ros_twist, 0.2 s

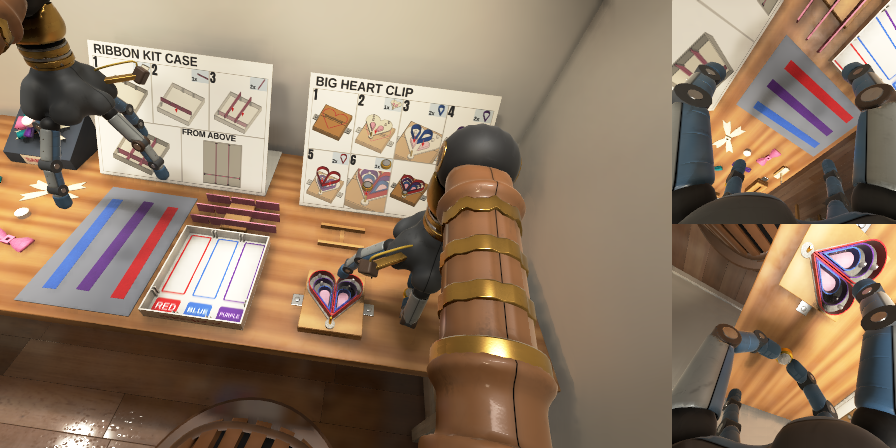R 370 -263 88, 0 0 -100, 99 -16 0, 19, tips 0 -19 162, 121 0 174, 0 19 162, -122 0 174. L 479 341 159, 0 0 -100, 0 -100 0, 195, tips 0 110 179, 110 0 179, 0 -110 179, -110 0 179. Camera 67 -150 569, 67 7 -74, 19 -98 8

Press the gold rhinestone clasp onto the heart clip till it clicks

right_twist: {linear: {x: -0.057, y: 0.137, z: -0.001}, angular: {x: -0.02, y: 0.01, z: -1.48}}
right_gripper: {position: 0.004}
right_thumb: {thumb_x: 0.000, thumb_y: 0.000, thumb_z: 0.000}
right_index: {index_x: 0.000, index_y: 0.000, index_z: 0.000}
right_middle: {middle_x: 0.000, middle_y: 0.000, middle_z: 0.000}
right_ring: {ring_x: 0.000, ring_y: 0.000, ring_z: 0.000}
left_twist: {linear: {x: 0.000, y: 0.000, z: 0.000}, angular: {x: 0.00, y: 0.00, z: 0.00}}
left_gripper: {position: 0.195}
left_thumb: {thumb_x: 0.000, thumb_y: 0.000, thumb_z: 0.000}
left_index: {index_x: 0.000, index_y: 0.000, index_z: 0.000}
left_middle: {middle_x: 0.000, middle_y: 0.000, middle_z: 0.000}
left_ring: {ring_x: 0.000, ring_y: 0.000, ring_z: 0.000}
